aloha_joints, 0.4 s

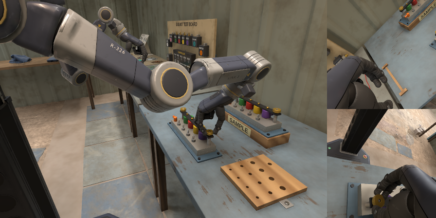R joints 4 59 -34 30 55 -113 -133, 502 -122 87, 1 0 -100, -86 51 0, 17, tips 15 30 124, 24 62 126, 6 62 125, -10 40 64, -21 39 58. L joints 80 40 -48 120 -126 103 173, 375 345 253, 0 0 -100, -98 17 0, 32, tips 15 -23 124, 23 -71 126, 6 -70 125, -10 -41 66, -21 -39 59. Torso joints 636. Base. Camera 192 -610 425, 28 87 -41, 94 -32 -5
[1.403, 0.698, -0.839, 2.099, -2.203, 1.803, 3.018, 0.33, 0.015, -0.023, 0.124, 0.023, -0.071, 0.126, 0.006, -0.070, 0.125, -0.010, -0.041, 0.066, -0.021, -0.039, 0.059, 0.074, 1.038, -0.589, 0.530, 0.962, -1.967, -2.319, 0.18, 0.015, 0.030, 0.124, 0.024, 0.062, 0.126, 0.006, 0.062, 0.125, -0.010, 0.040, 0.064, -0.021, 0.039, 0.058, 0.636, 0.000, 0.000, 0.000]

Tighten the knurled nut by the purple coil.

[1.403, 0.698, -0.839, 2.098, -2.203, 1.803, 3.017, 0.33, 0.015, -0.023, 0.124, 0.023, -0.072, 0.126, 0.006, -0.071, 0.125, -0.010, -0.041, 0.066, -0.021, -0.039, 0.059, 0.226, 0.772, -0.402, 0.969, 0.928, -1.794, -1.638, 0.02, 0.017, 0.042, 0.120, 0.023, 0.054, 0.123, 0.006, 0.055, 0.122, -0.010, 0.040, 0.059, -0.021, 0.040, 0.054, 0.636, 0.000, 0.000, 0.000]
